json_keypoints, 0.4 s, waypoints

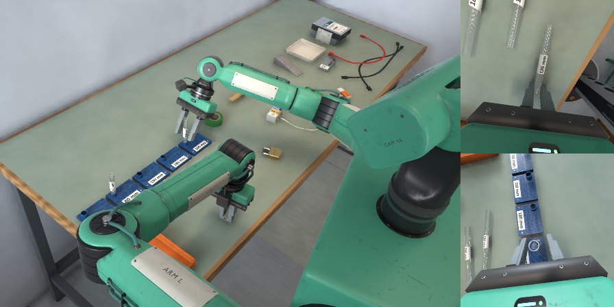R 630 -389 54, 9 49 -87, 98 -18 0, 40. L 392 -209 14, 0 0 -100, -100 2 0, 13. Camera 143 459 900, 27 -68 -68, -89 -45 10
{"right": {"points": [619.6, -447.7, 158.3, 600.6, -383.6, 54.2, 659.8, -394.6, 54.0]}, "left": {"points": [392.1, -209.4, 134.3, 375.2, -208.6, 14.4, 408.2, -209.4, 14.3]}}

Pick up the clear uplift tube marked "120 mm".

{"right": {"points": [617.4, -454.1, 170.5, 599.6, -390.1, 66.2, 658.7, -401.0, 66.7]}, "left": {"points": [392.3, -209.4, 144.2, 382.0, -209.1, 24.2, 402.0, -209.6, 24.1]}}
